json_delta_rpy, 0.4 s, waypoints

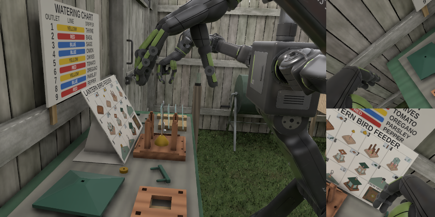R 448 -176 1092, -4 14 -99, 100 -2 -4, 14, tips 15 32 124, 23 62 125, 6 61 125, -10 40 66, -21 39 59. L 388 543 1210, 0 0 -100, -100 0 0, 96, tips 15 12 123, 21 -106 124, 4 -106 125, -13 -107 122, -28 -104 102. Base. Camera 382 971 1271, 7 -96 -26, -100 -8 4

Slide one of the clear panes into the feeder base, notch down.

{"right": {"position": {"x": 21.1, "y": -92.1, "z": -12.3}, "rotation": {"roll": 3.0, "pitch": 1.2, "yaw": 0.1}, "grip": 0.16, "thumb": {"thumb_x": -0.1, "thumb_y": -0.5, "thumb_z": 0.5}, "index": {"index_x": 0.5, "index_y": 0.4, "index_z": 0.5}, "middle": {"middle_x": 0.0, "middle_y": 0.1, "middle_z": 0.5}, "ring": {"ring_x": 0.0, "ring_y": -0.1, "ring_z": 0.0}, "little": {"little_x": 0.2, "little_y": 0.0, "little_z": 0.0}}, "left": {"position": {"x": -0.1, "y": 0.2, "z": 0.0}, "rotation": {"roll": 0.1, "pitch": 0.1, "yaw": 0.0}}, "base": {"forward": 0.0, "left": -0.2, "turn_left": 0.0}}
